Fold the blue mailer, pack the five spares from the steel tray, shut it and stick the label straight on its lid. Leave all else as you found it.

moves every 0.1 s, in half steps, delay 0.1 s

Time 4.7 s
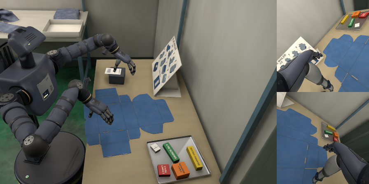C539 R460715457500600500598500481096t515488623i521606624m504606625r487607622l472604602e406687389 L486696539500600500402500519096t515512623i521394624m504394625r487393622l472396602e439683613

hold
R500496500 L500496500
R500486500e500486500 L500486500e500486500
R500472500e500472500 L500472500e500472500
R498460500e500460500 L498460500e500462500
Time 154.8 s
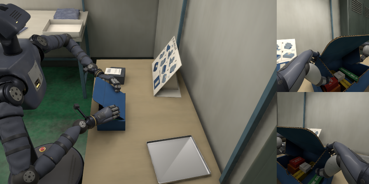C539 R470722476524564573582446520057t515510625i520582625m504583625r488584621l473585609e401706365 L468722519530564429417554513057t515489624i521418625m504416625r488416622l473415609e381685612

R498502504t500510499i500495499m500498500 L500502502t502501500i500499500m500501500r499500500l500498500
R498500502500500500500t501521497i500489499m500495499r500497500 L501496520i500498501m501500500
R498496502500500498500t502532493i500483498m500491499r500495500 L499490544t502501500m500500499r500499500
R496492502502500496500t503528493i500481497m500489498r500493500 L498482558t502500500e434534498
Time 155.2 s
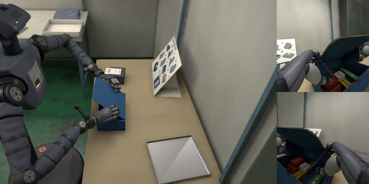C539 R470722476524564573582446520049t515518624i521581625m504583625r488583621l473580609e401707365 L468722521530564429417553514059t515491624i522417625m504416625r487416622l473414609e379685613

R494492500502500494500t502522493i500476495m500484497l500497500 L496474560500502498500i499500500m500499500e440528496
R496494498500500494500t501515495i500477494m500486497r500496500l500490500 L497450544504508494500m500499501e462506502
R498494498500500496500t500512496i499480494m500489498r500496500l500489500 L500424528509514489500t499500500e486486507
R498494498500500496500t499508498i499483495m500495501r500496500l500490500 L503410516511518485500t498500500e501474510
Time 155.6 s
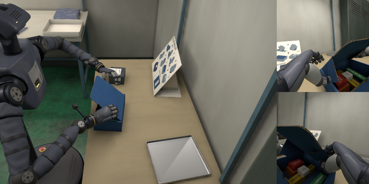C539 R470720476527562573580443519007t518543618i521564623m504566622r488576621l473576609e399708366 L467715532529565429418555516060t517491624i521416626m504416625r487415622l473413609e367690612

R498492496500500496500t499511496i499482494m500495500r500496500l500493500 L501406508511522483500e511474509
R496492496500500494500i500481493m500494499r500496500l500495500 L498404498511522483500
R496492496500500494500t500514494i500480492m500494498r500496500l500496500 L499410488509520485500
R498494498500500496500r500496499l500497500 L499436460507514490500
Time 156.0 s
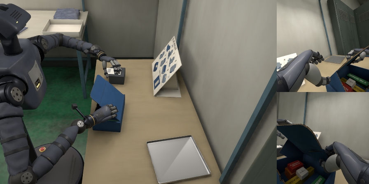C539 R470719476530561573578440519004t517542620i521561624m504561623r488571621l472564609e398708365 L467696534526567431429562533060t515491624i521416626m504416626r487415622l473413609e369684614

R498494500t499516494i498481493r500496499 L496466432
R498494500500500498500m500496499l500498500 L495484418500502498500
R498496500500500496500t499517493i499480492m500495499r500498500l500498500 L495490414500500498500
R498496500t499517493i500478491m501494498r500498500l500498500 L495494414
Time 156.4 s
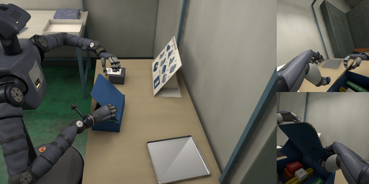C539 R469717475531561573577439518003t517542621i519561625m504560623r488566620l472561609e397709365 L467687522525569432434563540060t515491624i521416626m504416626r487415622l473413609e378683614

R498496498 L493494413
R498496498502500498500t499519492i500477491m500493498r500498500l500498500 L493494413
R498498498500500498500 L495492414
R498496498500500498500 L497492414
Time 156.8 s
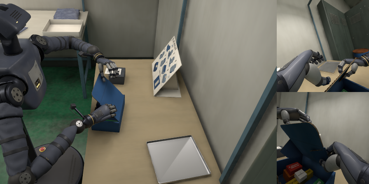C539 R469717475533560573576437518002t516542622i518559625m504558623r488564620l472559609e396710366 L466686504525569432434564540060t515491624i521416626m504416626r487415622l473413609e391688608

Rt497523489r500499500l500499500 L497492418
R498496500500498498500 L497494428
L496494442
R498496500 L496496466
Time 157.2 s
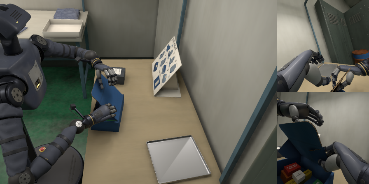C539 R469716475533560573575437518001t519539623i526557625m504555622r488563620l472557609e396710366 L465684484525569432434564540060t515491624i521416626m504416626r487415622l473413609e405702591

R498496500500500498500t495524488m501497498r500499500
hold
hold
hold
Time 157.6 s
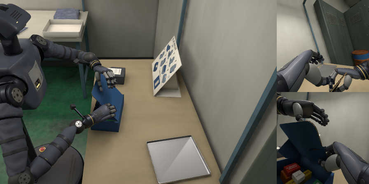C539 R469716475534559573575436517001t519539623i526557625m505555622r488562620l472557609e396710366 L465684482525569432434564539060t515491624i521416626m504416626r487415622l473413609e406703589

hold
L498500500
Rt495523489i493479489r500499500 L496500498
L496498498
L498498500
